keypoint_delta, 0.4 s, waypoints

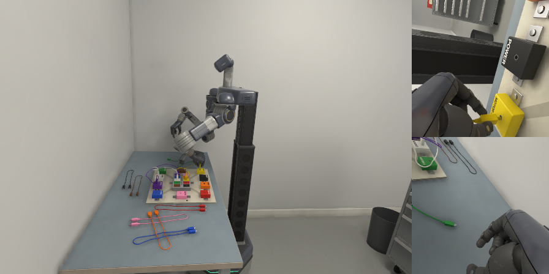R -220 519 1804, 9 99 -11, -76 0 -65, 15, tips 15 26 125, 15 69 126, 6 43 74, -10 40 66, -21 39 59. L -7 614 1438, 12 80 59, -99 3 17, 2, tips 17 -34 125, 16 -57 126, 7 -45 63, -10 -43 56, -22 -42 51. Base. Camera 1485, 1 27 96, 100 -5 0

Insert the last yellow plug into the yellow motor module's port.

R500500500496500497503500503t500500500i500500500m500500500r500500500l501500499 L500507502504500498495500500t500490497i502512496m500500500r500500500l500500500 B500500500
